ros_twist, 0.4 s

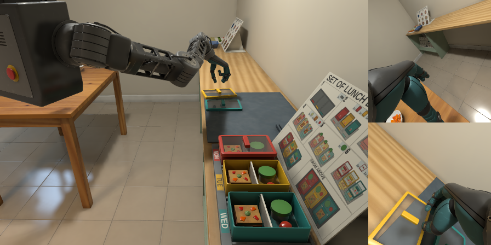R 733 -337 93, 0 -1 -100, 61 -80 0, 24, tips 15 27 124, 24 67 125, 7 67 125, -10 40 66. L 381 382 238, 0 0 -100, -100 0 0, 96, tips 15 12 123, 21 -106 124, 4 -106 125, -13 -107 122. Base. Camera -469 -824 495, 77 45 -44, 49 -87 -3

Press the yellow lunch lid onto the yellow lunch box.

right_twist: {linear: {x: 0.054, y: 0.032, z: -0.059}, angular: {x: 0.01, y: -0.01, z: 0.03}}
right_gripper: {position: 0.024}
right_thumb: {thumb_x: 0.000, thumb_y: 0.000, thumb_z: 0.000}
right_index: {index_x: 0.000, index_y: 0.000, index_z: 0.000}
right_middle: {middle_x: 0.000, middle_y: 0.000, middle_z: 0.000}
right_ring: {ring_x: 0.000, ring_y: 0.000, ring_z: 0.000}
left_twist: {linear: {x: 0.000, y: 0.000, z: 0.000}, angular: {x: 0.00, y: 0.00, z: 0.00}}
left_gripper: {position: 0.096}
left_thumb: {thumb_x: 0.000, thumb_y: 0.000, thumb_z: 0.000}
left_index: {index_x: 0.000, index_y: 0.000, index_z: 0.000}
left_middle: {middle_x: 0.000, middle_y: 0.000, middle_z: 0.000}
left_ring: {ring_x: 0.000, ring_y: 0.000, ring_z: 0.000}
cmd_vel: {linear: {x: 0.000, y: 0.000}, angular: {z: 0.000}}
